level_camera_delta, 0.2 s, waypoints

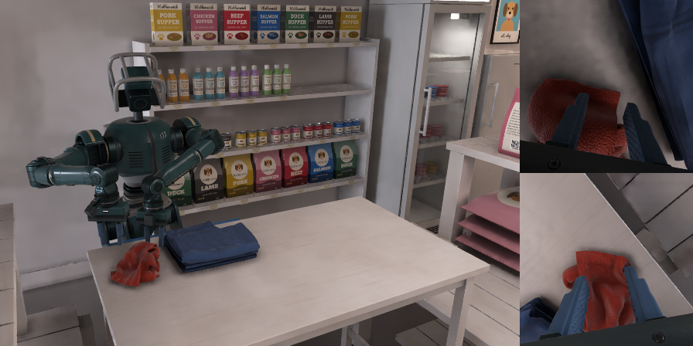R -441 651 1255, 1 100 0, -100 1 2, 39. L -366 769 1470, -1 99 -10, 98 -1 -19, 39. Base. Camera 1723, 0 33 95, 100 -1 0

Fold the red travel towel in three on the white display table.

L499518497500500500500
